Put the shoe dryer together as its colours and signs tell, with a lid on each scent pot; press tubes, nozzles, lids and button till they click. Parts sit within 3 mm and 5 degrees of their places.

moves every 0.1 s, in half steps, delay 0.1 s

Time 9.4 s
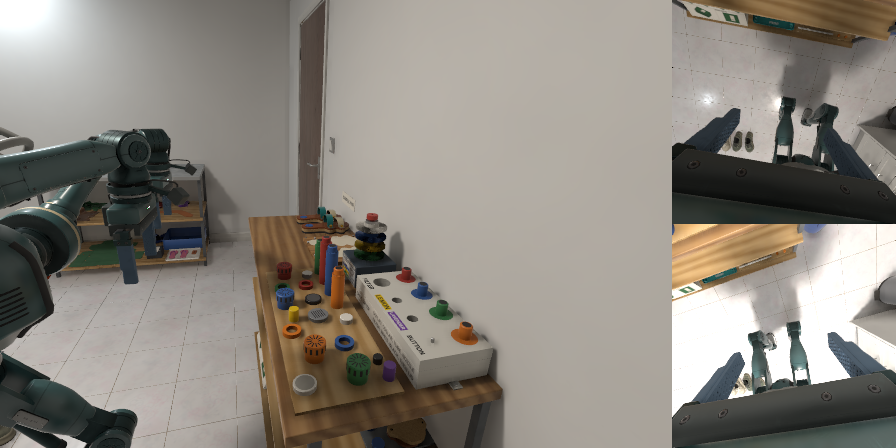C519 R411573397499600500520500402110e379531331 L383578479500600500520500402110e324538522

hold
B502499503
B506498510
B512497521
B519495532
B526493543
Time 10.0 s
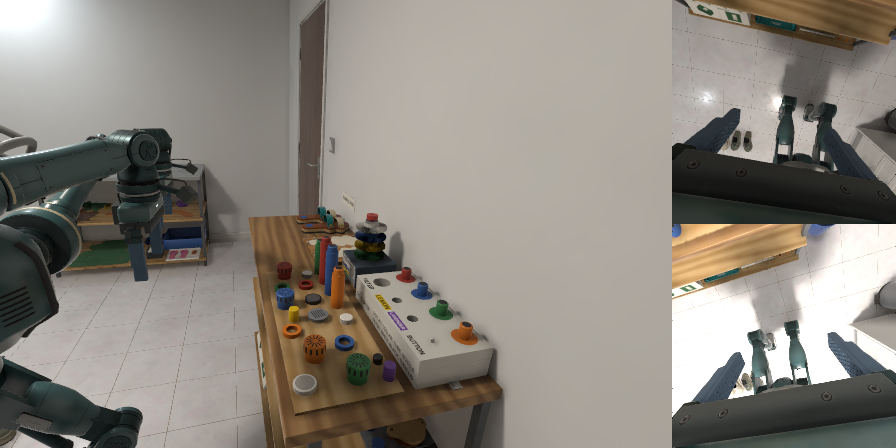C519 R415572401499600500524500403110e384531333 L383578481500600500524500403110e323538522

B531492552
B536491560
B540490567
B543489572
B546489577
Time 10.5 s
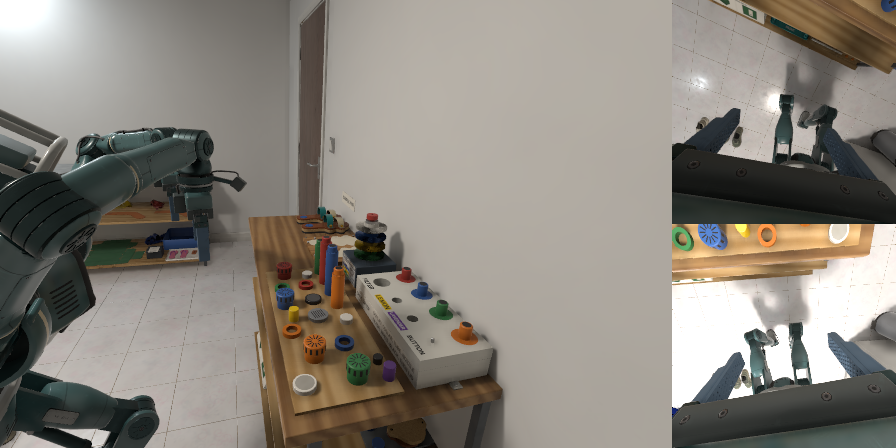C519 R433573424499600500544500410110e414531349 L385578496501600500544500410110e317538523

B548489580
B550489583
B549489582
B548489581
B546490577
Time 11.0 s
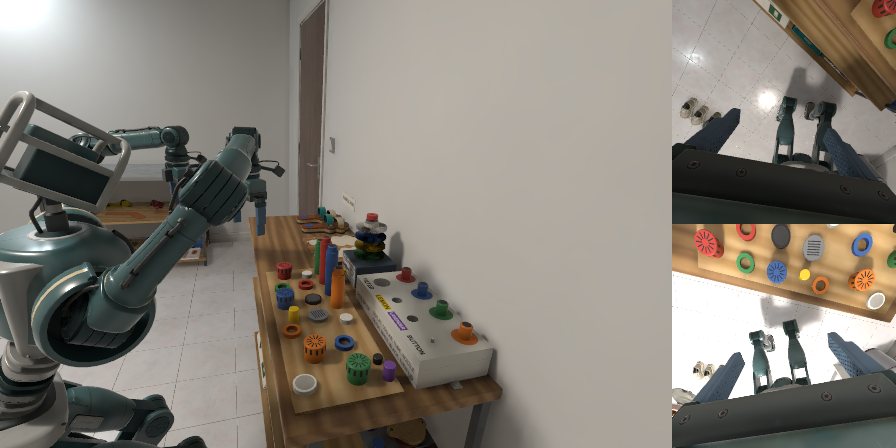C519 R449573461499600499568500427110e453531384 L382578516500600500568500427110e309538522

B544490574
B540490567
B536491561
B531492552
B525494542
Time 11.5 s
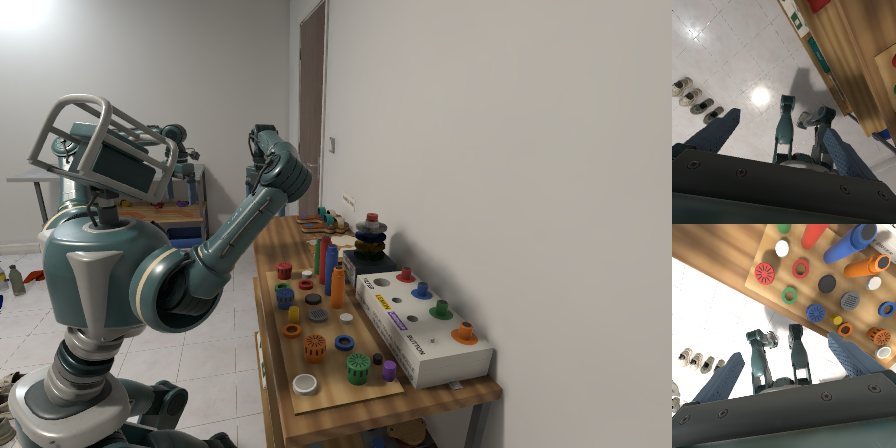C519 R453573495499600499584500446110e477531423 L374578531500600500584500446110e302538519

B519495533
B513496522
B507497512
hold
hold
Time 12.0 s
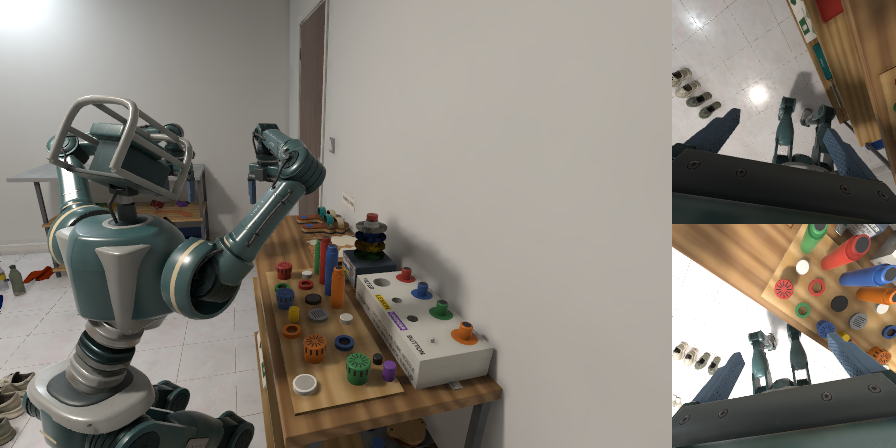C519 R452573508499600499589500454110e483531441 L371578536500600500589500454110e300538517

hold
hold
hold
R500498500 L500498500
R500490500e500490500 L500490500e500490500
R500480500e500478500 L500480500e500478500
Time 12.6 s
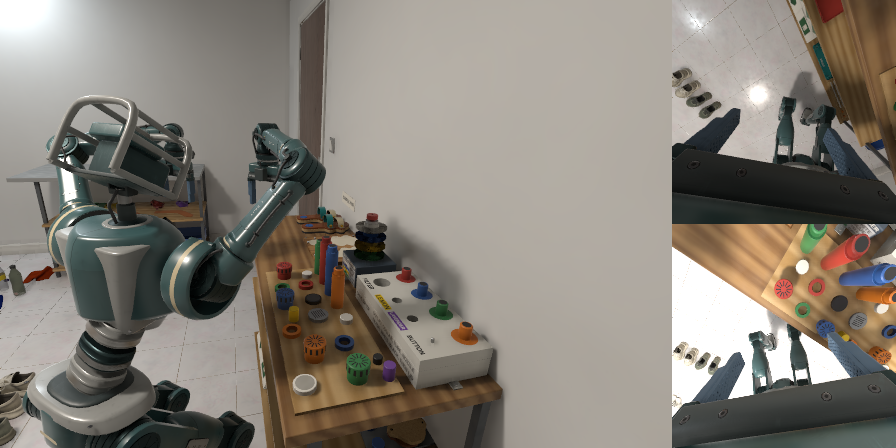C519 R452572507499600499589500454110e483531441 L371578536500600500589500454110e300538517

R500470500e500468500 L500470500e500468500
R500462500e500462500 L500462500e500462500
R500452500e498458500 L500452500e502456500
R500448500e498456500 L500448500e502454498
R500450500e498456500 L500450500e502456498
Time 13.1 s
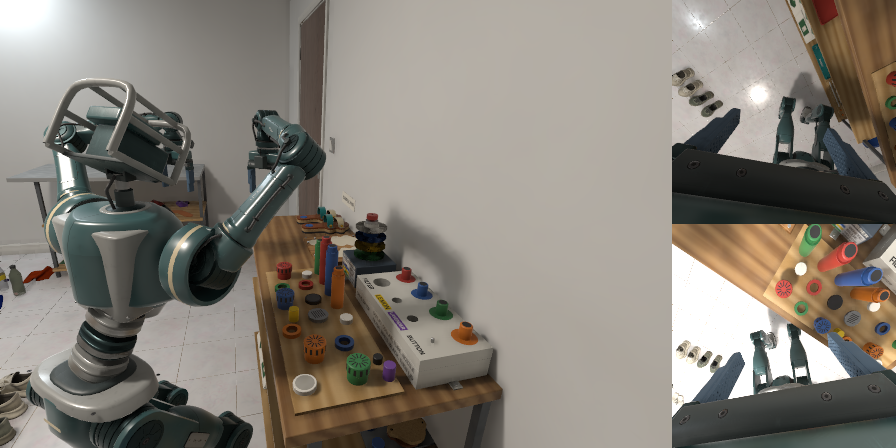C519 R452562507499600499589500454110e483523441 L371568536500600500589500454110e300529517

R500456500e500458500 L500456500e500458500
R500458500e500458500 L500458500e500458500
R500462500e502460500 L500462500e500460500
R500460500e500460500 L500460500e500460500
R500460500e500460500 L500460500e500460500
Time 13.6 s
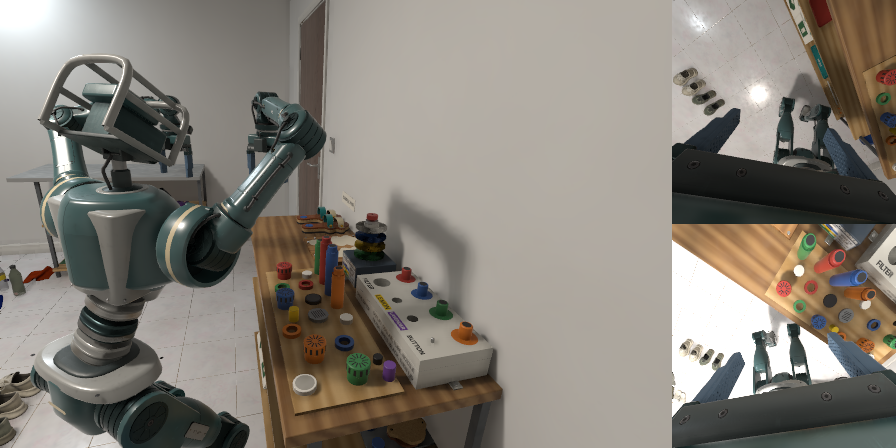C519 R452550507499600499589500454110e483512441 L371556536500600500589500454110e300518517

R500460500e500458500 L500460500e500460500
R500460500e500458500 L500460500e500460500
R500458500e500458500 L500458500e500458500
R500458500e500458500 L500458500e500458500
R500460500e500458500 L500460500e500458500
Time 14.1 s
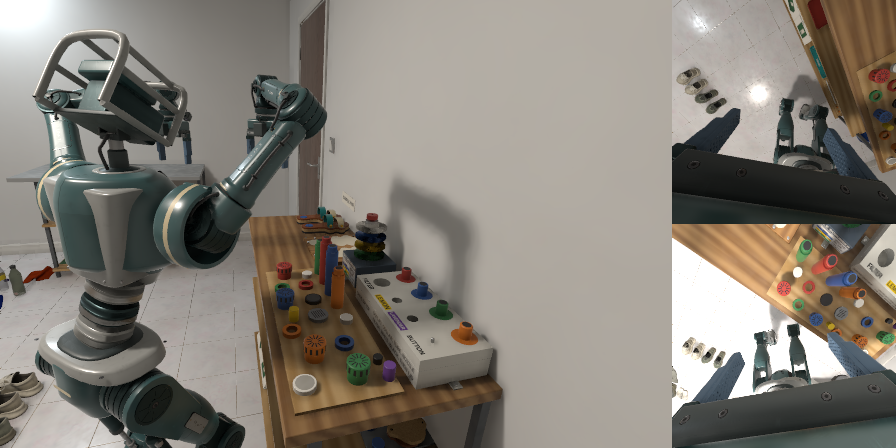C519 R452539507500600499589500454110e483501441 L371545536500600500589500454110e300507517

R500460500e500460500 L500460500e500458500
R500458500e500458500 L500458500e500458500
R500458500e500458500 L500458500e500458500
R500458500e500458500 L500458500e500458502
R500460500e500458500 L500460500e500458500
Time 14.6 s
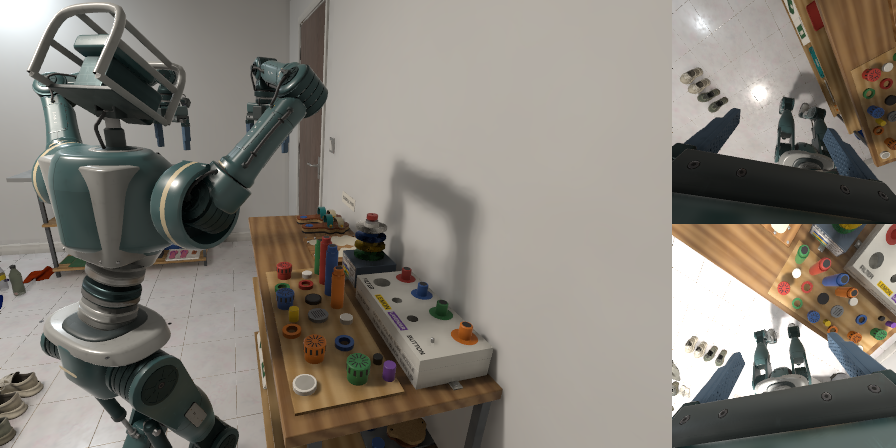C519 R452528507499600499589500454110e483490441 L371534536500600500589500454110e300496517

R500460500e502458500 L500460500e500458500
R500458500e500458500 L500458500e500458500
R500458500e500458500 L500458500e500458500
R500462500e502458500 L500462500e498460502
R500470500e504460499 L500470500e497462505
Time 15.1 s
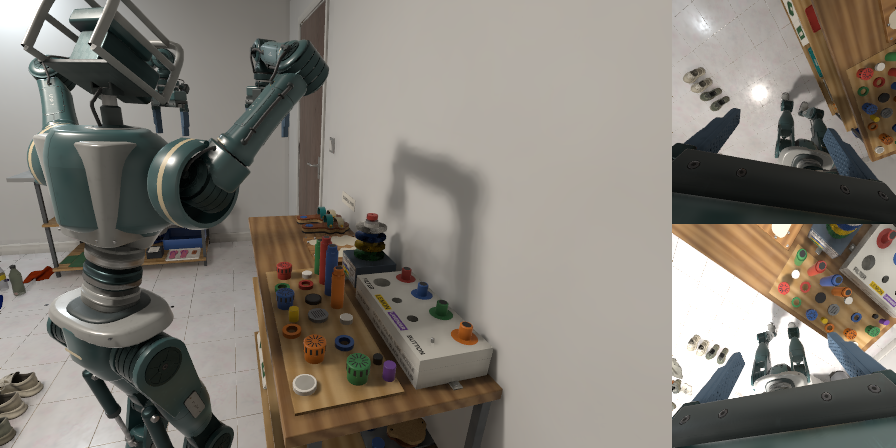C519 R452517507499600499589500454110e483479441 L371523536500600500589500454110e300485517

R500480500e504470499 L500480500e498472502
R500490500 L500490500
hold
hold
hold
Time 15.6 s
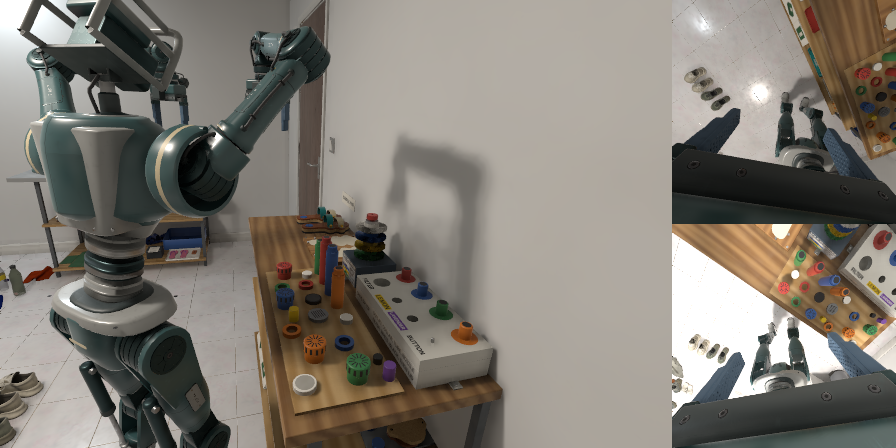C519 R452514507499600499589500454110e484473441 L371520536500600500589500454110e300479517

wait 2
R498502500500502502500
R494506503501506506500
R489512506502510512500
R483516509503514518500
R475520512504520526500
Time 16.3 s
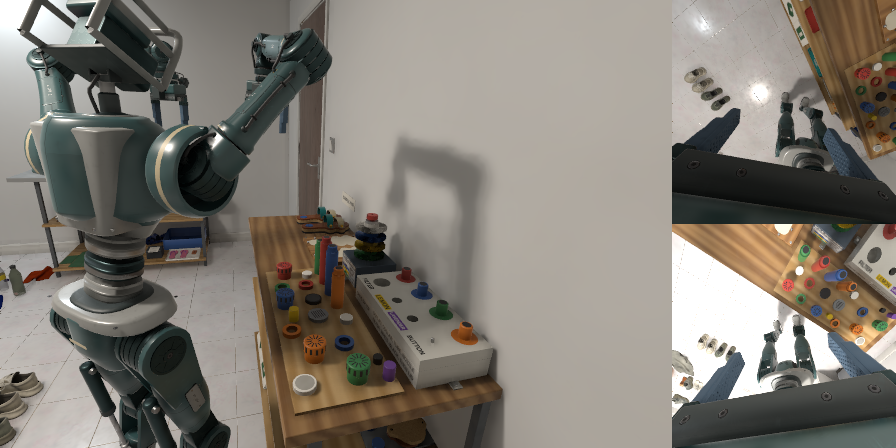C519 R450516508494600500586506449110e485474441 L371519536500600500589500454110e300479517

R470522515503528532500
R464522516499534536500
R460520518496540543500
R457518521493546550500
R455514523490552556500
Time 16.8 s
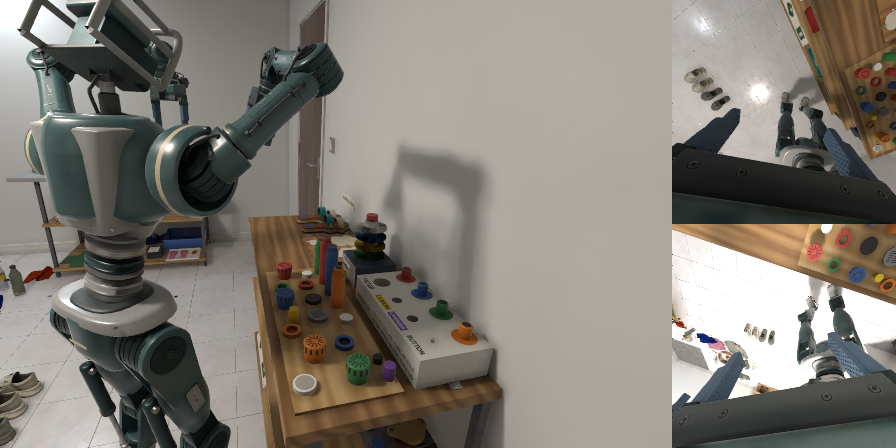C519 R441521512463593507561530427110e491479441 L371519536500600500589500454110e300479517

R457506525485558561500
R462498528478564566500
R471492533468570572500
R481488537461574577500e540556482
R498484543454576582500e539562480
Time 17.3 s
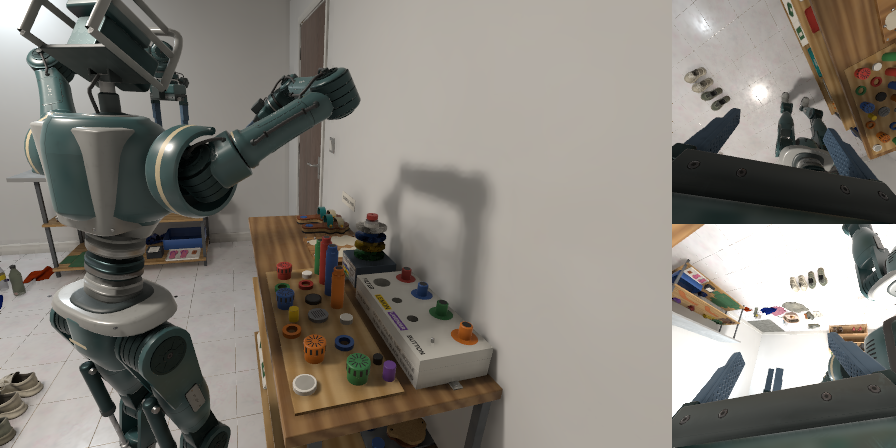C519 R431521520425561524491527404110e500490438 L371519536500600500589500454110e300479517

R517484546446576587500
R538490549439576594500
R558498552434578597500
R580510551429580604500e526562460
R602524545427580608500e524566456
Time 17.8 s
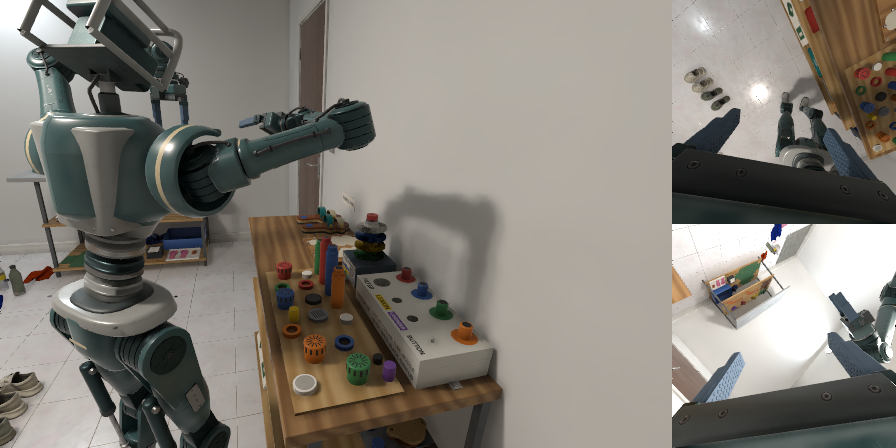C519 R440519533423518561441445441110e509505430 L371519536500600500589500454110e300479517

R621542536428580614500
R635556522432580615500
R640572503436580613500
R643586484440580612500
R640596463444584612500e500536443
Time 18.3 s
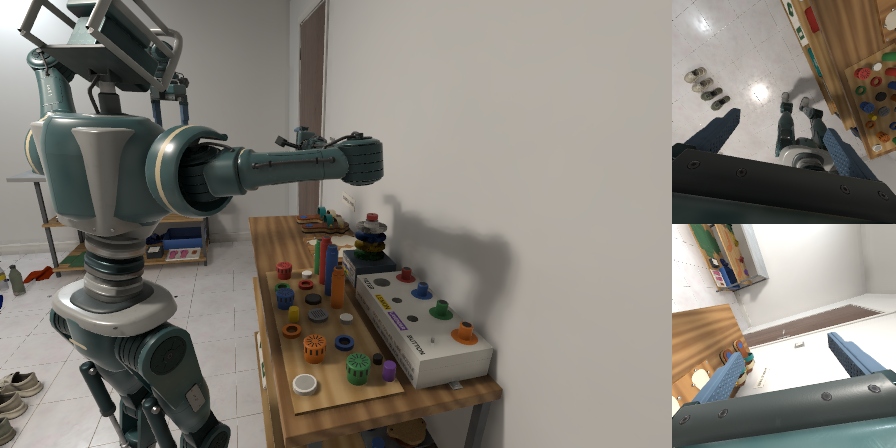C519 R473533538471511595518403517110e514520417 L371519536500600500589500454110e300479517

R632604440448586609500e495528442
R617604418453586602500
R600608400454586596500
R578602387457586587500
R556596374458584581500
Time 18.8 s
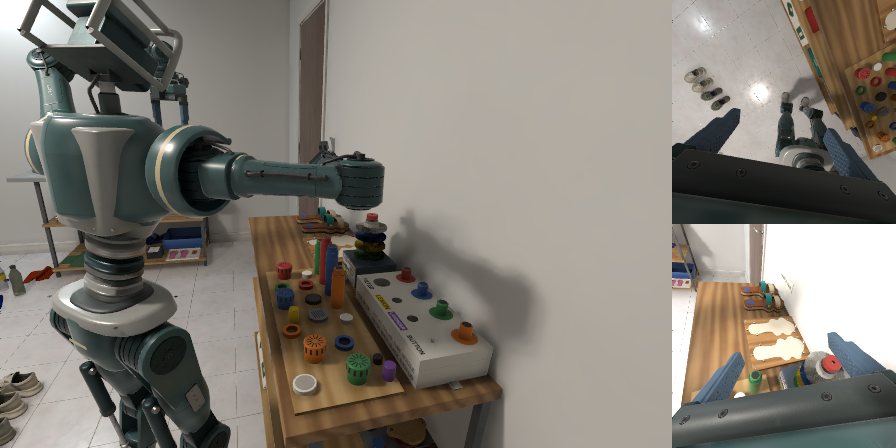C519 R504560519517551585595470499110e512528401 L371519536500600500589500454110e300479517

R535584369460580573500
R515570370461574563500
R501558372462570554500
R489546376462564546500
R480536384464558540500e482496464
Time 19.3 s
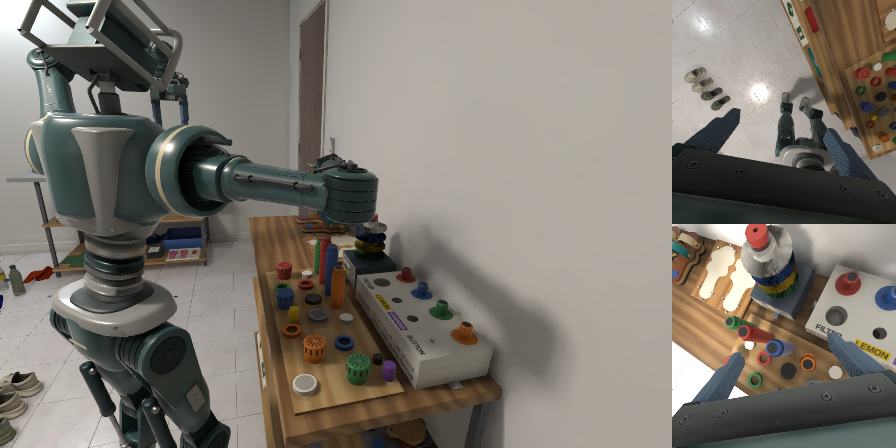C519 R510580485520587544576514437110e508531387 L371519536500600500589500454110e300479517

R478524394465550534500e485490470 Le498496502
R476514407468544527500e486490474 Le498502502
R475508417471538523500e485496478
R478502433476532518500e487496482
R482500446480524513500e492494487 Le500500500
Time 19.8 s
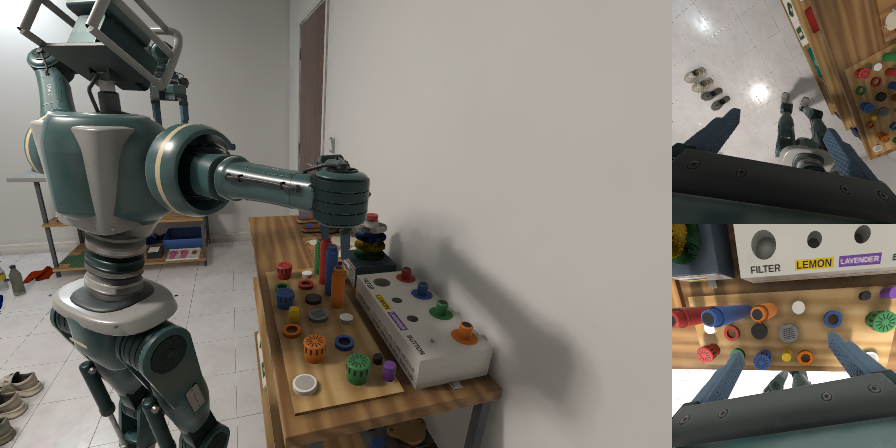C519 R503585459506599511540508409110e503529378 L371519536500600500589500454110e300479518

R486498460483518511500
R490498473489512508500
R494498487494506503500
R497500494
hold
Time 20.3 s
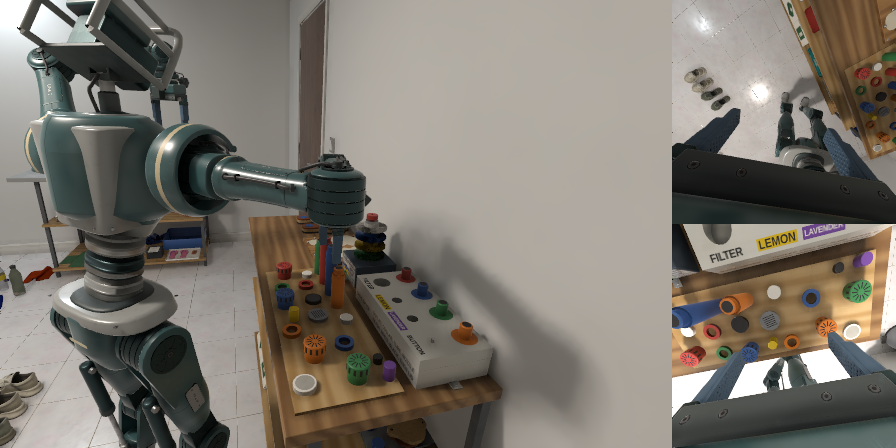C519 R500585451500600500528500404110e501528376 L371519536500600500589500454110e300479518

hold
R488506504502500500460
R477516508502500502460
R465544511502502502460
R461572512500502500460
R457586512500500500460
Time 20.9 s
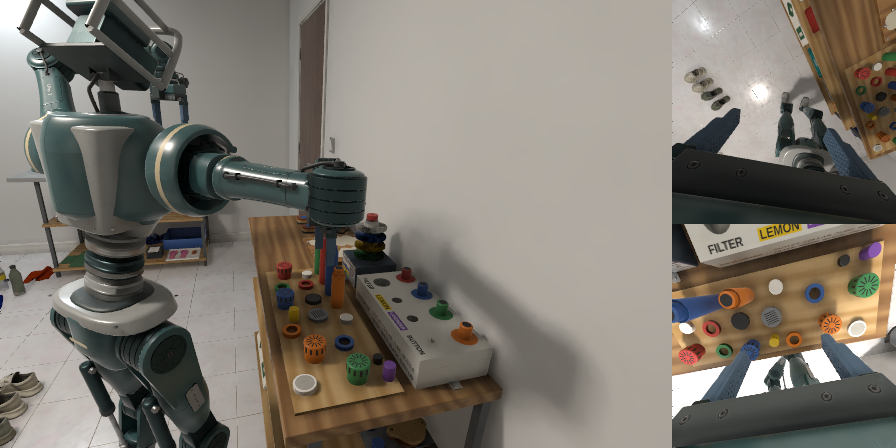C519 R496589452499600501527501404089e502528377 L371519536500600500589500454110e300479518

R457588512500500500462
R457586512
R457586512
R457586512
R459580512502500500500
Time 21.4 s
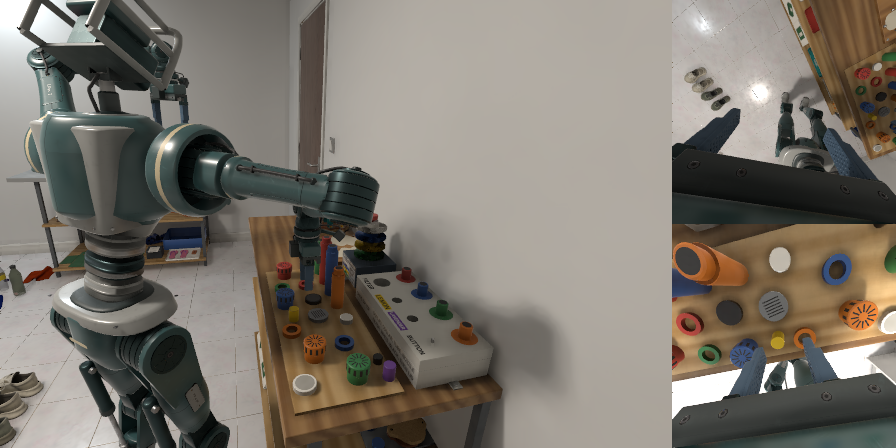C519 R485612455499600501527501404044e508532388 L371519536500600500589500454110e300479518

R469564511
R479542507
R488522504
hold
hold
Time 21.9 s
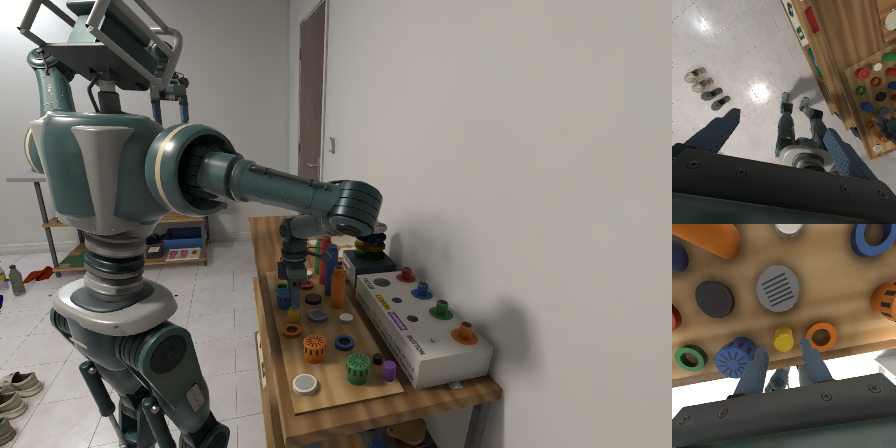C519 R477627458499600501526501404042e511539398 L371519536500600500589500454110e300479518

hold
hold
R500512500
R500524500
R500528500
R500522500
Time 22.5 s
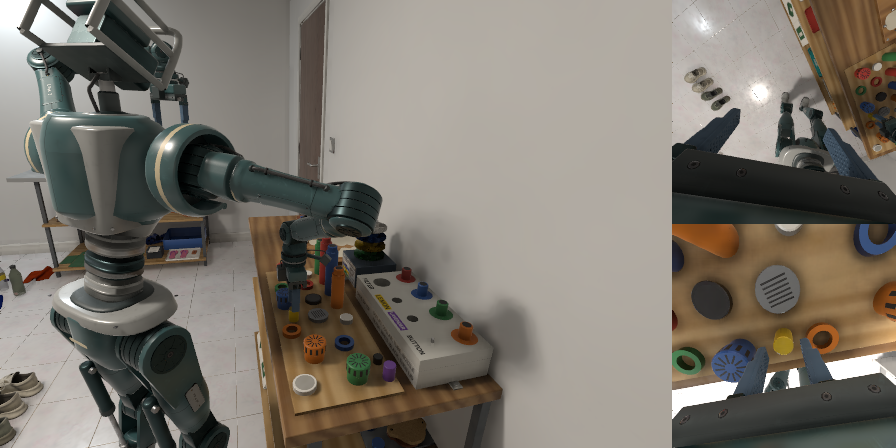C519 R477629458499600501526501404042e511540399 L371519536500600500589500454110e300479518

R500512500
R500504500
hold
R500500500500502500472
hold
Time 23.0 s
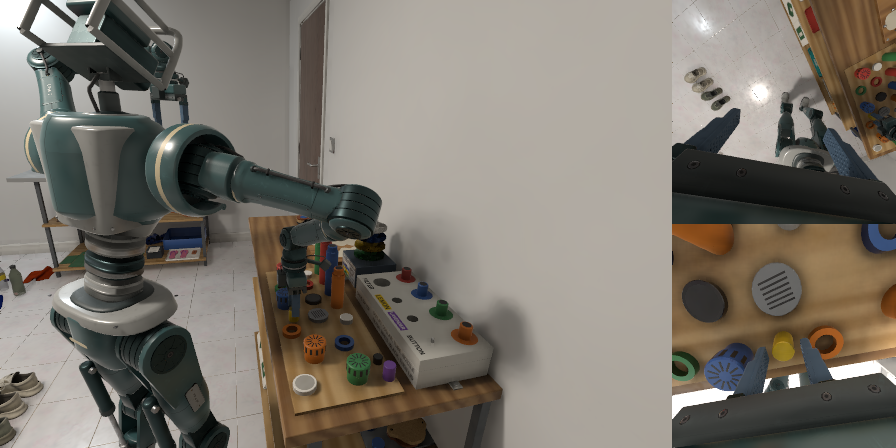C519 R477632458499600501526501404042e511542400 L371519536500600500589500454110e300479518

hold
hold
hold
hold
R502496502
R506474501
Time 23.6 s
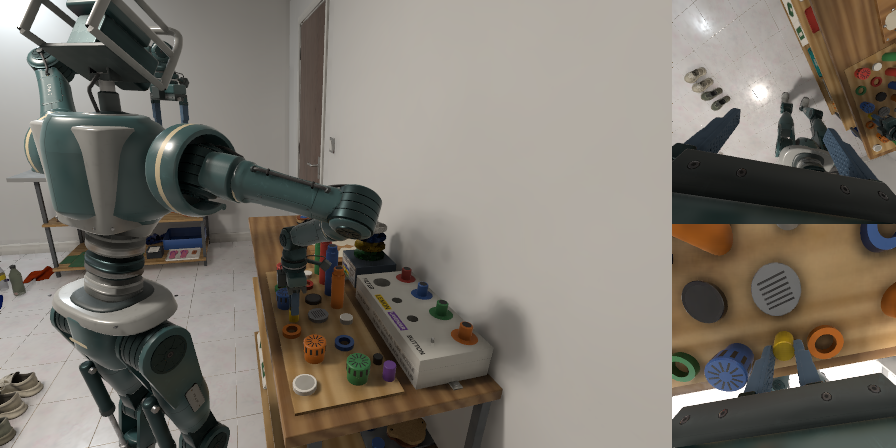C519 R477632458499600501526501403026e511542400 L371519536500600500589500454110e300479518

R514450500
R542438500
R573442501
R595456502
R605468500
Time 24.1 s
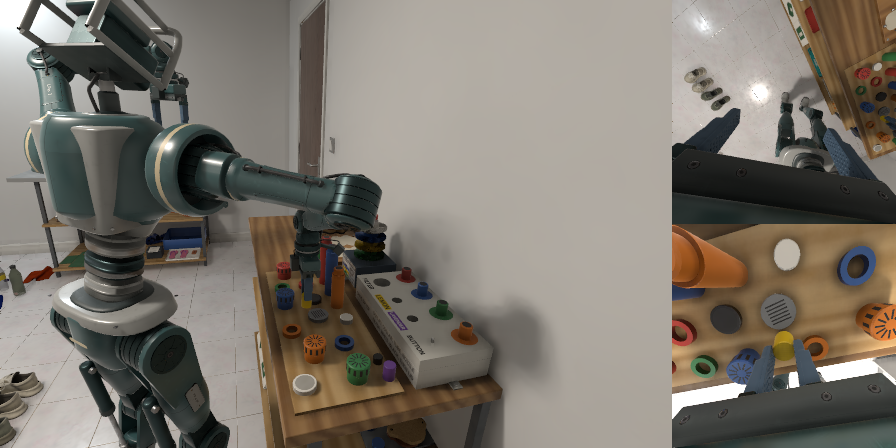C519 R489620458499600501526502403026e510535392 L371519536500600500589500454110e300479518

R607474500
R606476502
R607478502
R609478502
R607482502
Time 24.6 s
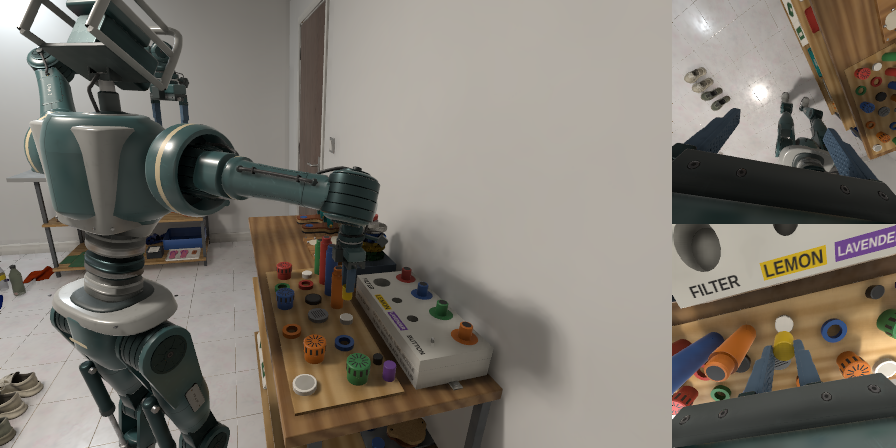C519 R517613458499600502526502403026e508532388 L371519536500600500589500454110e300479518

R607486502
R606494502
R602498503
R579504502498498498500
R553508500
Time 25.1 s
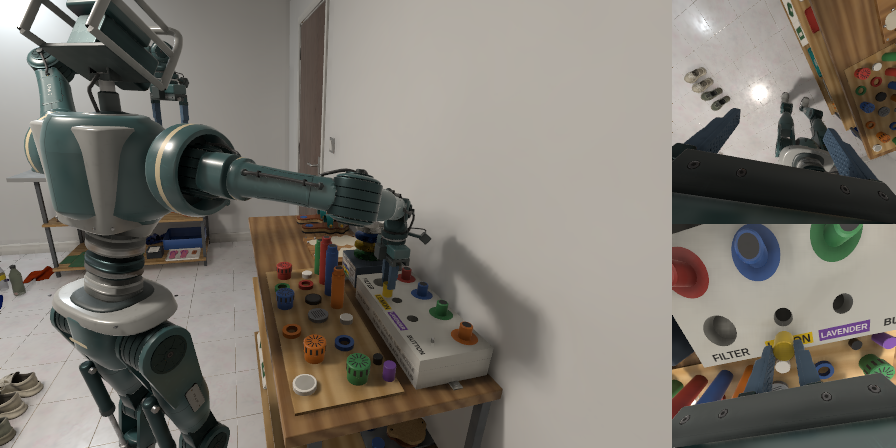C519 R545610459499600502526502403026e510534394 L371519536500600500589500454110e300479518

R526512500500500498500
R510512499
R500508498
hold
hold
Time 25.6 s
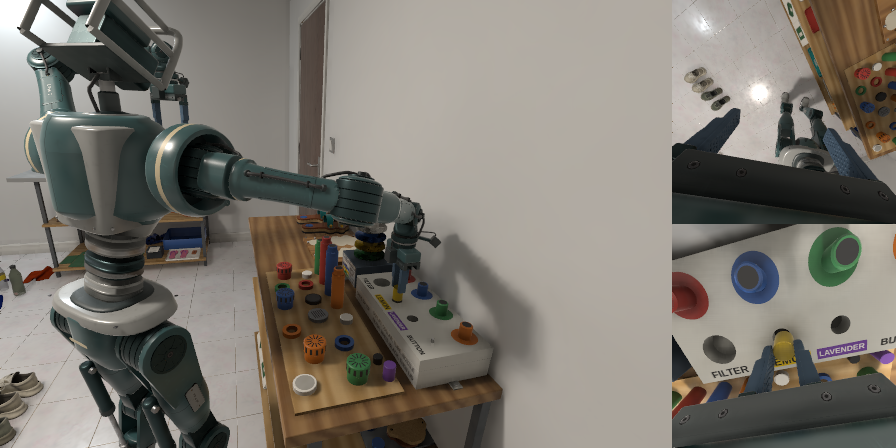C519 R549613459500600501526501403026e511536398 L371519536500600500589500454110e300479518

hold
R500502502
R501504506
R501508506
R501510504
R500510500
R500510500
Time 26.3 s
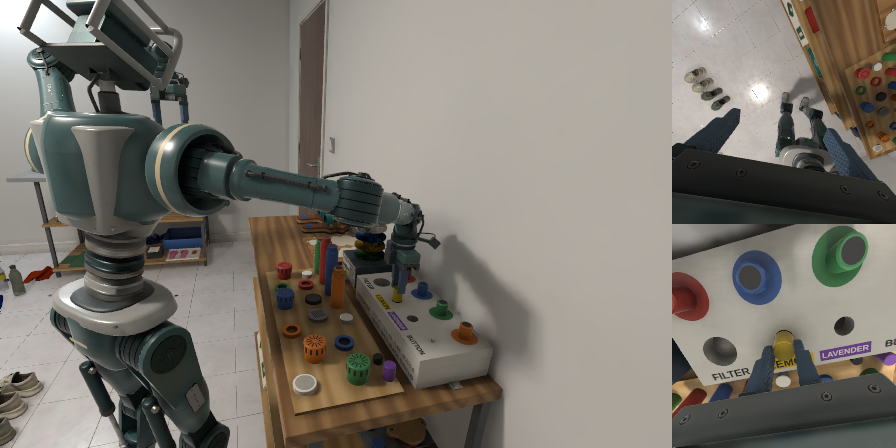C519 R550614460500600501526501403026e511536399 L371519536500600500589500454110e300479518

R500510500
R500512500
R500512498
R500510500
R500510500
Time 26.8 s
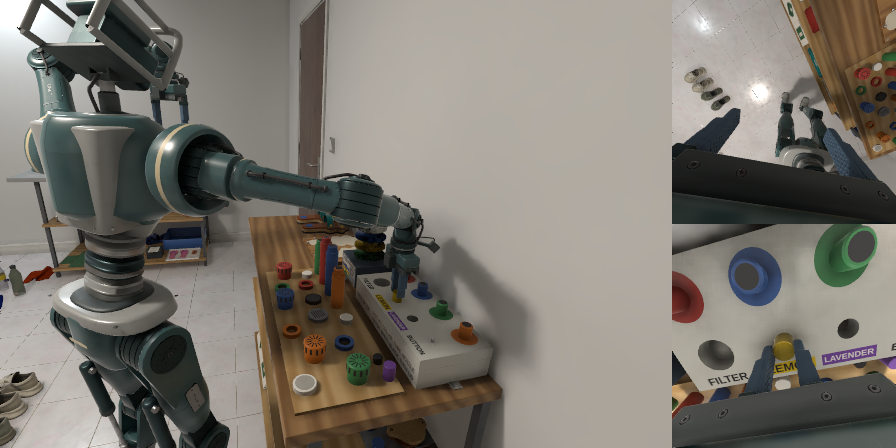C519 R550617460500600501526501403026e511537399 L371519536500600500589500454110e300479518

R500510500
R500510500
R500510500
R500512500
R500512500e503494506
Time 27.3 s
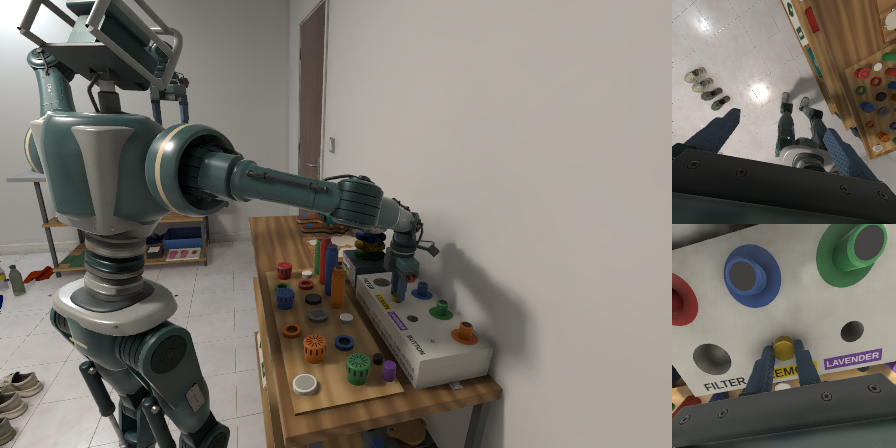C519 R550620460500600501526501403026e512538400 L371519536500600500589500454110e300479518

R500508500e500494502
hold
hold
hold
hold
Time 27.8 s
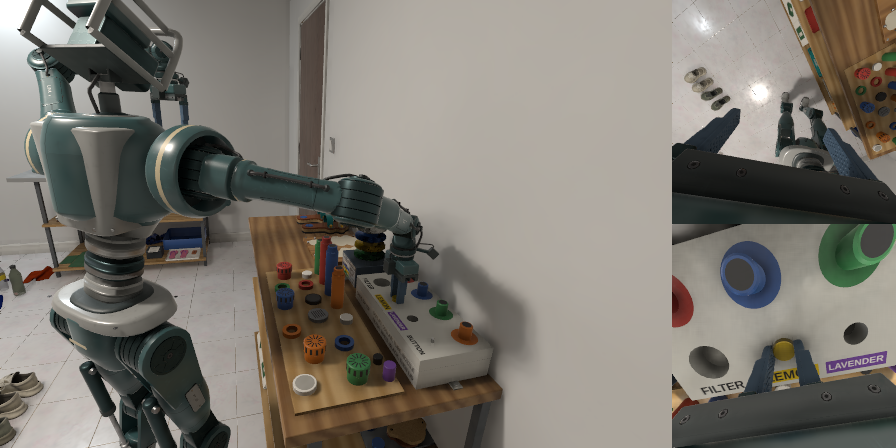C519 R550622460500600501526501403026e512537401 L371519536500600500589500454110e300479517

R500500500500500500516
hold
hold
hold
R491494497500500500523
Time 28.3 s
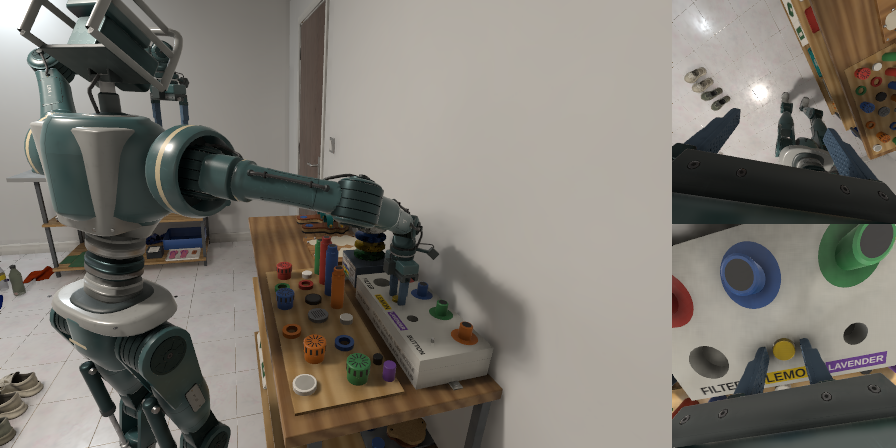C519 R550622460500600501526501403042e512537401 L371519536500600500589500454110e300479517

R477480493
R450474489502500498500
R423484483
R404498478500500498500
R399508475500500498500
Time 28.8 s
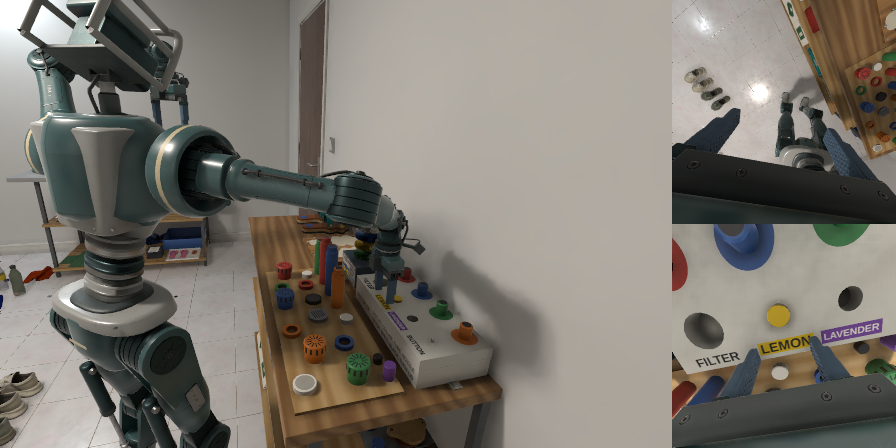C519 R537618457502600502526501403065e510534393 L371519536500600500589500454110e300479517

R399516477
R399520477502500498500
R399524477
R399526477
R402528478500500498500
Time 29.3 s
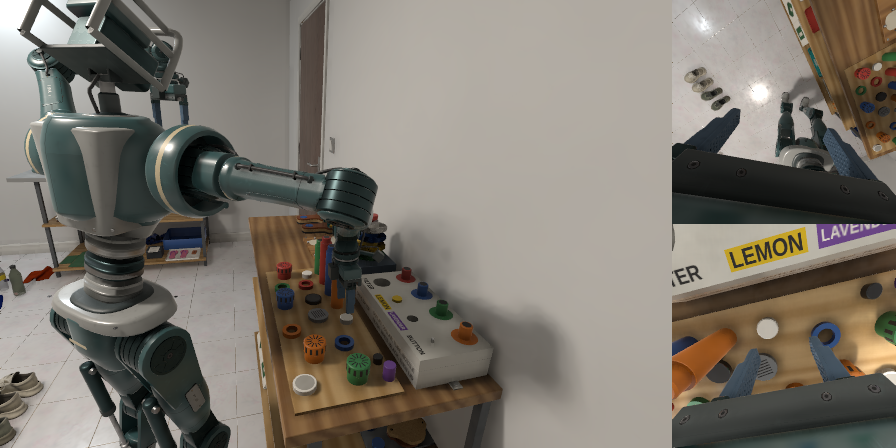C519 R510623450504600502526501403065e506531384 L371519536500600500589500454110e300479517

R399528477
R402530478502500498500
R406530480
R418528482
R439522485500500500500
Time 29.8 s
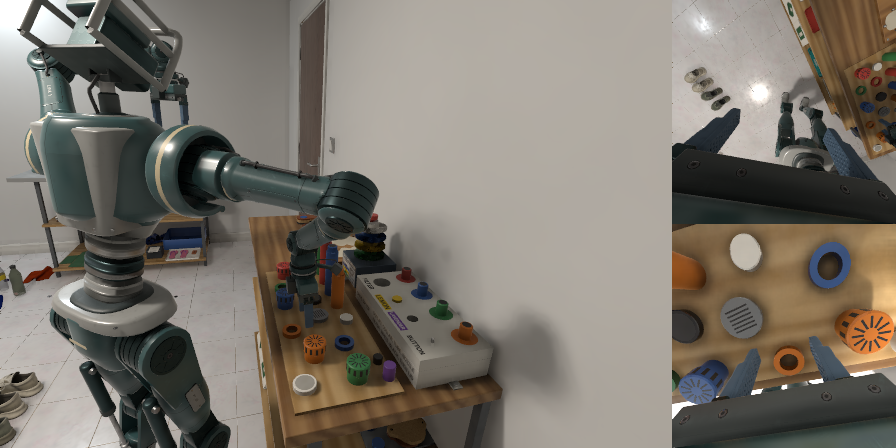C519 R485630445506600503526501403065e507533385 L371519536500600500589500454110e300479517

R462514492
R483506496
hold
hold
R500514498500500498500
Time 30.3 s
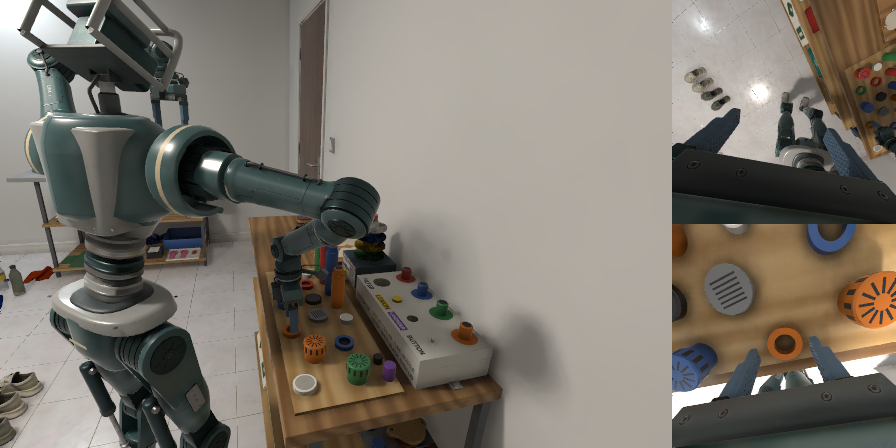C519 R478633443506600503526501403065e508536388 L371519536500600500589500454110e300479517

R500528498
R500532498
R500524500
R500514498
hold
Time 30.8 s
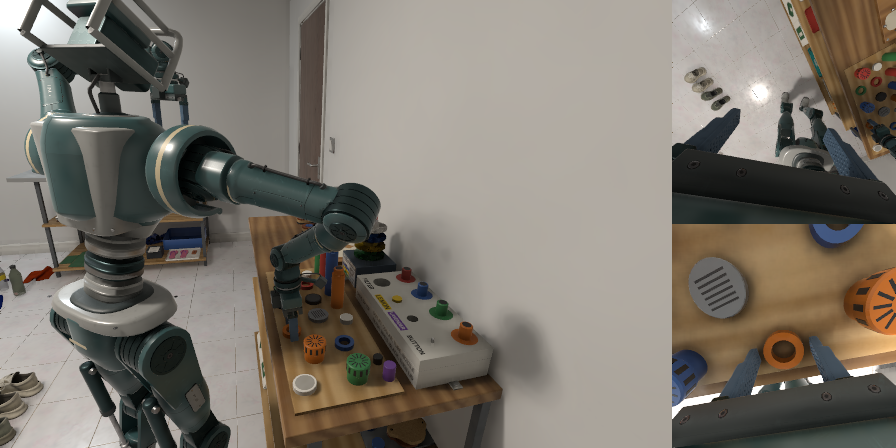C519 R478639443507600503526501403065e509539391 L371519536500600500589500454110e300479517

hold
R500500502500500500472
hold
hold
hold
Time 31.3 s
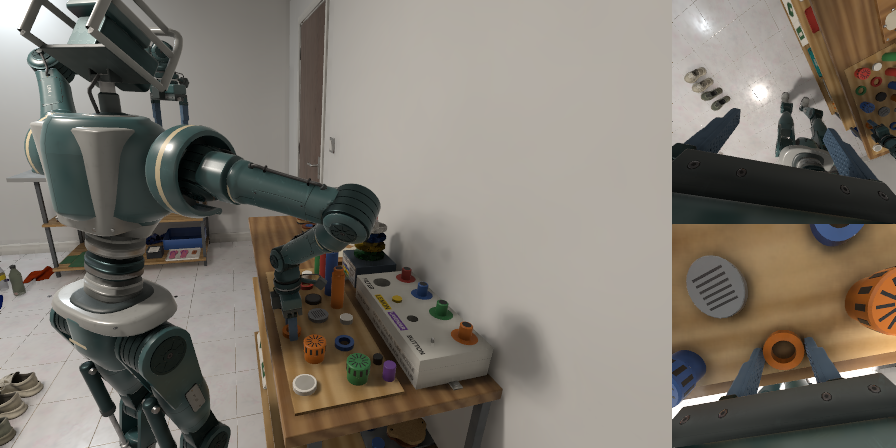C519 R478639443506600503526501403050e509540392 L371519536500600500589500454110e300479517

hold
hold
R502496500
R506472499
R514448496
R539436490
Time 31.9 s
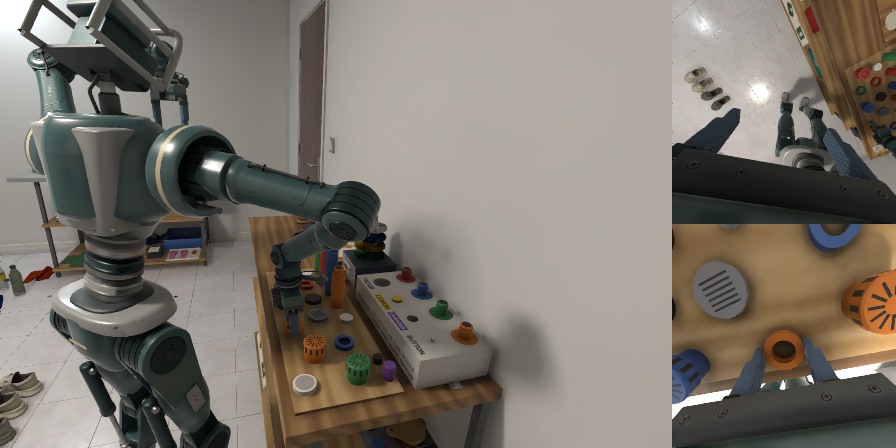C519 R479635443506600503526501403049e508538390 L371519536500600500589500454110e300479517

R569438486
R590452480e466454432
R602468479
R606476478
R608478476
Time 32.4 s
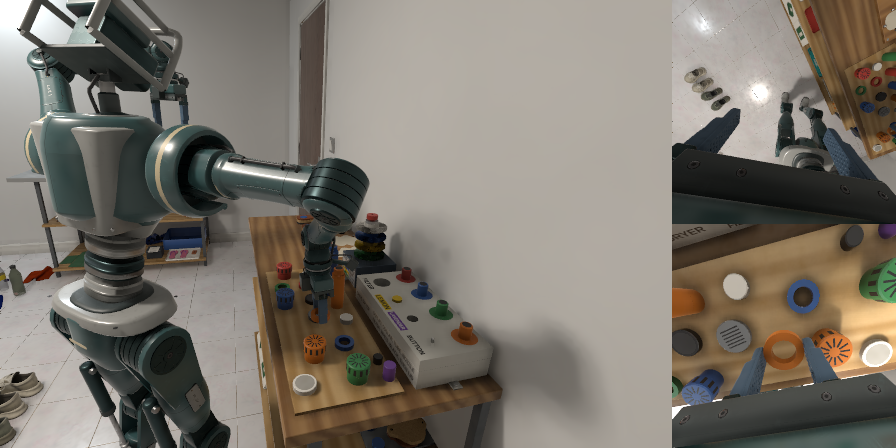C519 R499623438507600503526501403049e501527375 L371519536500600500589500454110e300479517

R608480476
R608480478
R608480478
R608480478
R608480478
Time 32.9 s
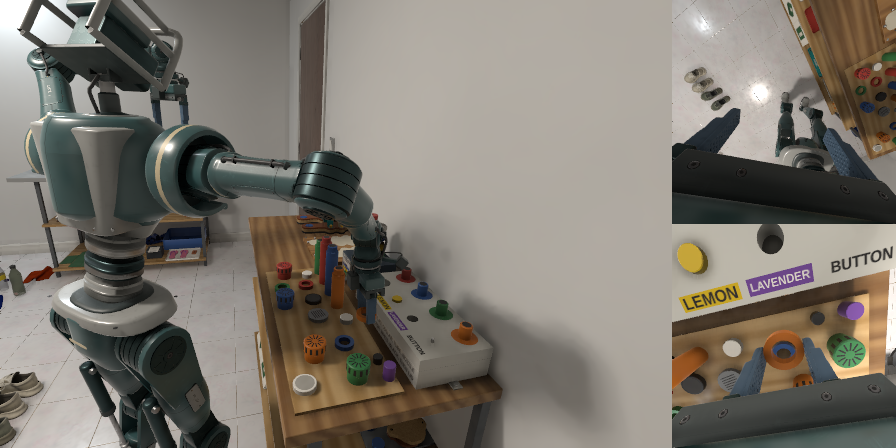C519 R528617432507600503526501403049e498523371 L371519536500600500589500454110e300479517

R608480478e512516514
R606480478e515522518
R608480478
R608480478
R608480478
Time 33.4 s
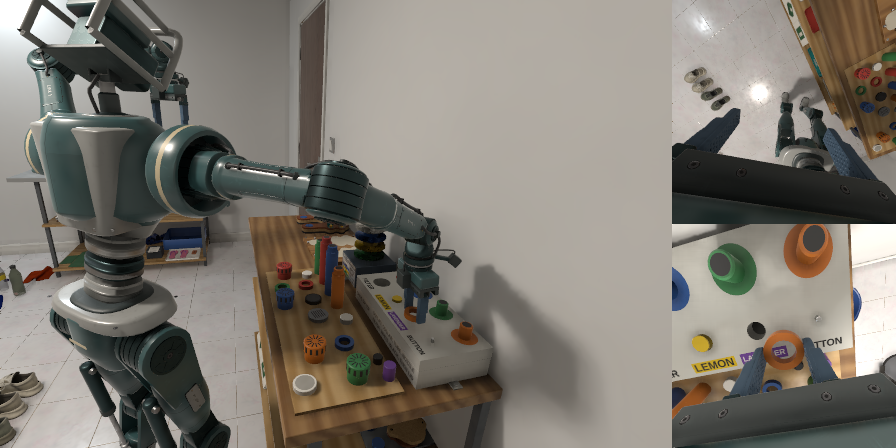C519 R556612426507600503526502404049e501527376 L371519536500600500589500454110e300479517

R608484478
R604490478
R580500482
R555506488
R529510494
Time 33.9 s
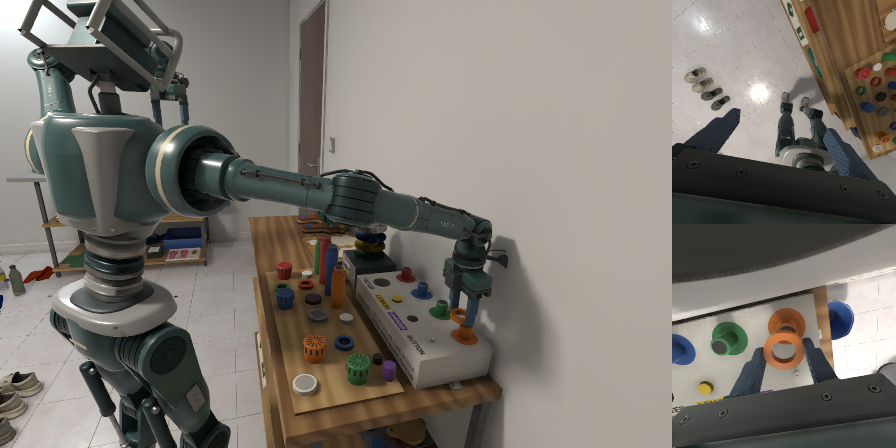C519 R581609421507600504526502404049e509534391 L371519536500600500589500454110e300479517

R510512497
hold
R500504500
hold
hold
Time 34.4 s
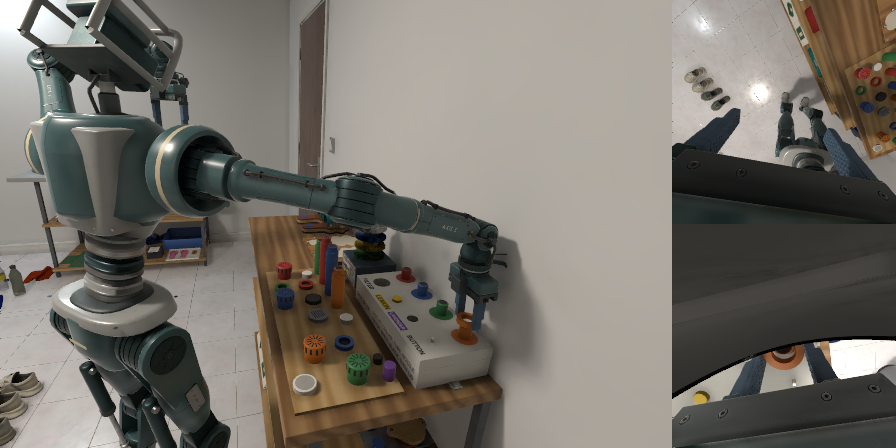C519 R583611420508600503526501404049e511536396 L371519536500600500589500454110e300479517

R500502500
R502506502
R502516502
R500526500
R500532498
R500532500
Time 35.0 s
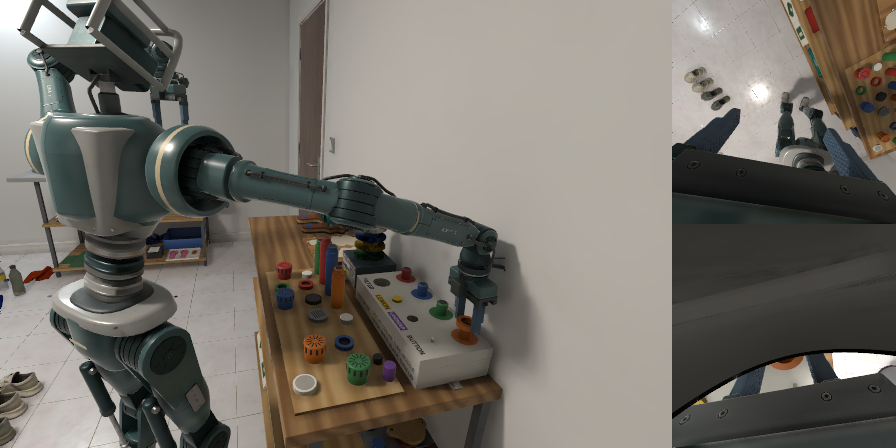C519 R583614421508600503526501403049e511537397 L371519536500600500589500454110e300479517

R500530500
R500524500
R500514500
hold
hold
